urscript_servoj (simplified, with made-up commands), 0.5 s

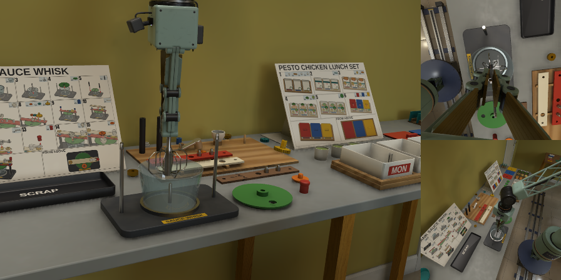R joints 69 18 111 -1 51 -53, 259 -597 1059, -1 -1 -100, -26 -97 1, 8. Torso joints 22. Base. Camera 651 259 1303, -48 -83 -28, -87 48 6
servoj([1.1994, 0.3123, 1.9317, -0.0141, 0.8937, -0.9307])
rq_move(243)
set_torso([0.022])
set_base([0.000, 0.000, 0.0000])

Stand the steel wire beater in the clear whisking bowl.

servoj([1.2063, 0.3342, 1.9692, -0.0158, 0.8335, -0.9365])
rq_move(255)
set_base([0.000, 0.000, 0.0002])
